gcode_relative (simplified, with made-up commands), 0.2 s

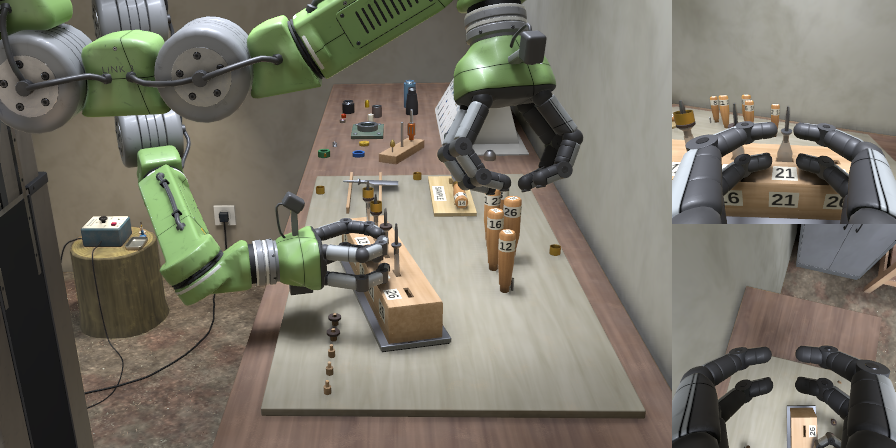R 592 -269 271, 10 -41 -91, -97 -26 1, 23, tips 18 -19 130, 18 19 131, -18 19 131, -18 -20 131. L 467 -32 107, 97 24 0, 24 -97 3, 15, tips 18 16 131, 18 -15 131, -18 -20 131, -18 21 131. Base. Camera 472 -992 535, -7 92 -38, 100 6 -3

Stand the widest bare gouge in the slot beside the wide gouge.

T1 G91 G1 X-0.3 Y-0.3 Z0.5 A0.0 B0.0 C0.0 S22.3
T2 G91 G1 X-19.8 Y15.6 Z10.1 A-8.5 B2.4 C0.3 S23.1
T2 M100 (middle) 0.0 1.6 0.1
T2 M100 (ring) 0.0 -3.0 0.0
